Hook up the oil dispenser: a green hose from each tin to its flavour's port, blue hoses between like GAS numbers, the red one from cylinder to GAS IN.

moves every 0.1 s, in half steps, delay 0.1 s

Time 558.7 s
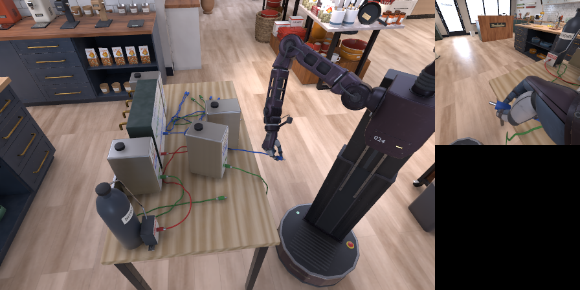C545 R565694419550579465428515432005t515526604i513550605m506538553r491536547l482535543e574600483

R482510479514556465500t501517494i503482492
R481512483513558463500t501520492i504479490
R478514490511556463500t502524491i505477489
R477516494511558463500t502526489i505475487
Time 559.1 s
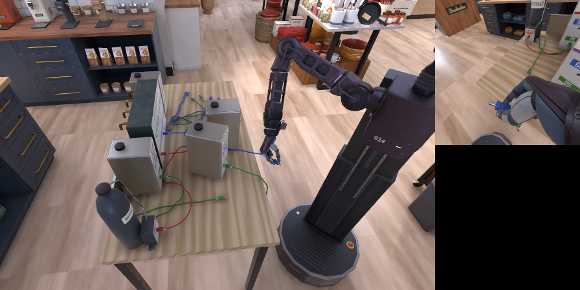C545 R561696416553569452415541466005t515526604i513549605m506538553r491536547l482535543e572602481

R473520499507558462500t502524490i505477488
R470522504505558462500t502526489i505475487
R469522510501558463500t502528487i506473485
R470522514499558464500t502526489i505475487
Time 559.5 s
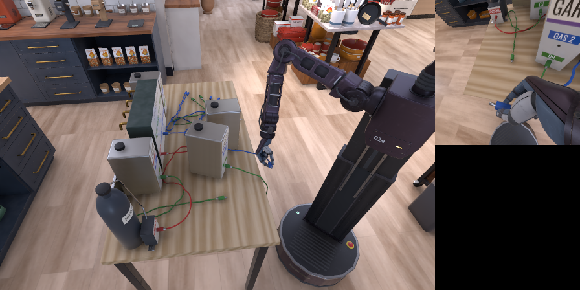C545 R555700416547558434423564502005t515526604i513549605m506538553r491536547l482535543e567602476

R468522516498560466500t501518493i503482492
R467522519498562468500t500512496i502487495
R466518523497562472500t501512496
R466516527495562476500t504514495i497484493
